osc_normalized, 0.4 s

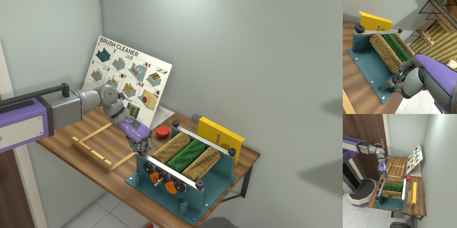R 645 -199 137, 0 -1 -100, 34 -94 1, 16, tips 9 32 121, 24 64 122, 6 62 122, -8 29 64, -17 31 57. Base. Camera -41 -810 955, 66 47 -59, 61 -79 5

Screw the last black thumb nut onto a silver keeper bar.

[0.000, 0.000, 0.000, 0.000, 0.000, 0.000, 0.57, -0.080, -0.139, 0.057, 0.014, 0.074, 0.020, 0.001, 0.069, 0.029, 0.001, -0.001, 0.008, 0.000, 0.000, 0.000, 0.000, 0.000, 0.000]
